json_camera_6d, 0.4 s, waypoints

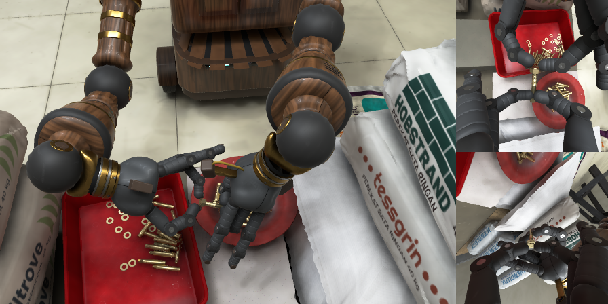R -44 81 744, 88 26 39, 23 -97 13, 7, tips 0 -15 129, 23 79 144, 0 10 130, -23 89 140. L -10 97 762, -48 49 73, 0 -83 56, 0, tips 0 11 128, 23 -88 141, 0 -6 129, -23 -88 141. Camera 992, -1 -64 -77
{"right": {"position": [-0.044, 0.081, 0.744], "rotation": [-0.413, 0.022, 0.911, 0.226, -0.966, 0.125], "gripper": 0.007, "thumb": [0.000, -0.015, 0.129], "index": [0.023, 0.079, 0.144], "middle": [0.000, 0.010, 0.130], "ring": [-0.023, 0.089, 0.140]}, "left": {"position": [-0.010, 0.097, 0.762], "rotation": [-0.878, -0.269, -0.396, 0.003, -0.831, 0.557], "gripper": 0.000, "thumb": [0.000, 0.011, 0.128], "index": [0.023, -0.088, 0.141], "middle": [0.000, -0.006, 0.129], "ring": [-0.023, -0.088, 0.141]}}

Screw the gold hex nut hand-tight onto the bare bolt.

{"right": {"position": [-0.044, 0.081, 0.746], "rotation": [-0.464, 0.481, 0.744, -0.003, -0.840, 0.542], "gripper": 0.016, "thumb": [0.000, -0.018, 0.129], "index": [0.023, 0.092, 0.137], "middle": [0.000, 0.016, 0.129], "ring": [-0.023, 0.096, 0.135]}, "left": {"position": [-0.010, 0.097, 0.762], "rotation": [-0.878, -0.269, -0.396, 0.004, -0.830, 0.557], "gripper": 0.000, "thumb": [0.000, 0.000, 0.120], "index": [0.023, -0.087, 0.141], "middle": [0.000, 0.012, 0.116], "ring": [-0.023, -0.087, 0.141]}}
